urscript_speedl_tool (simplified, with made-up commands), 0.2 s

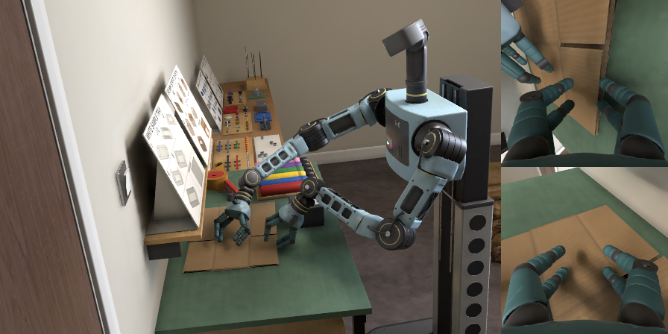R -172 916 1691, -38 60 -70, -88 -2 47, 52, tips 19 -34 131, 19 34 131, -19 36 131, -19 -33 131. L -24 922 1666, -66 75 -1, 75 66 0, 35, tips 19 28 132, 19 -23 131, -19 -23 131, -19 27 132. Base. Camera 1756, -4 37 93, 99 11 0

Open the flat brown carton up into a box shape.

right: speedl(in_tool([0.000, 0.000, 0.000, 0.00, 0.00, 0.00]), a=5)
right: rq_move(137)
right: set_thumb([0.000, 0.000, 0.000])
right: set_index([0.000, 0.000, 0.000])
right: set_middle([0.000, -0.008, -0.001])
right: set_ring([0.000, -0.007, 0.003])
left: speedl(in_tool([0.001, -0.009, -0.007, 0.00, 0.00, 0.00]), a=5)
left: rq_move(211)
left: set_thumb([0.000, -0.005, 0.000])
left: set_index([0.000, 0.000, 0.000])
left: set_middle([0.000, 0.000, 0.000])
left: set_ring([0.000, -0.005, 0.000])
set_base([0.000, 0.000, 0.00])
